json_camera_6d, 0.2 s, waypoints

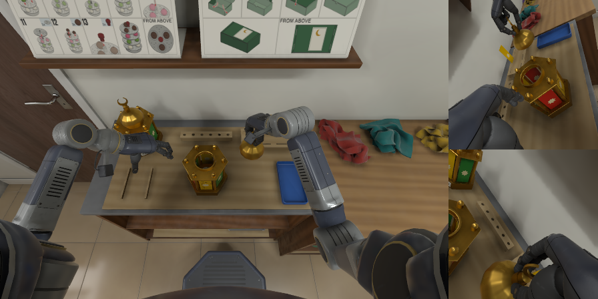R 102 -35 701, -1 53 85, -44 -76 48, 14, tips 16 31 124, 23 59 125, 6 60 125, -10 43 56, -22 42 51. L -232 42 652, 0 54 84, -87 42 -27, 96, tips 15 12 123, 23 -106 124, 6 -106 125, -10 -40 66, -22 -39 60. Base. Head 0 57. Camera 819, 0 -54 -84
{"right": {"position": [0.102, -0.035, 0.701], "rotation": [-0.899, 0.368, -0.239, -0.439, -0.762, 0.476], "gripper": 0.014, "thumb": [0.016, 0.031, 0.124], "index": [0.023, 0.059, 0.125], "middle": [0.006, 0.060, 0.125], "ring": [-0.010, 0.043, 0.056], "little": [-0.022, 0.042, 0.051]}, "left": {"position": [-0.232, 0.042, 0.652], "rotation": [0.496, 0.728, -0.474, -0.869, 0.416, -0.269], "gripper": 0.096, "thumb": [0.015, 0.012, 0.123], "index": [0.023, -0.106, 0.124], "middle": [0.006, -0.106, 0.125], "ring": [-0.010, -0.040, 0.066], "little": [-0.022, -0.039, 0.060]}, "base": [0.000, 0.000, 0.000], "head": [0.000, 1.001]}

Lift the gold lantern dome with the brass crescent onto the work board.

{"right": {"position": [0.107, -0.009, 0.743], "rotation": [-0.838, 0.463, -0.289, -0.545, -0.713, 0.441], "gripper": 0.000, "thumb": [0.017, 0.048, 0.119], "index": [0.022, 0.052, 0.123], "middle": [0.006, 0.052, 0.122], "ring": [-0.010, 0.042, 0.056], "little": [-0.021, 0.041, 0.051]}, "left": {"position": [-0.180, 0.033, 0.659], "rotation": [0.504, 0.725, -0.469, -0.863, 0.425, -0.272], "gripper": 0.096, "thumb": [0.015, 0.012, 0.123], "index": [0.023, -0.106, 0.124], "middle": [0.006, -0.106, 0.125], "ring": [-0.010, -0.040, 0.067], "little": [-0.021, -0.038, 0.060]}, "base": [0.000, 0.000, 0.000], "head": [-0.003, 0.991]}
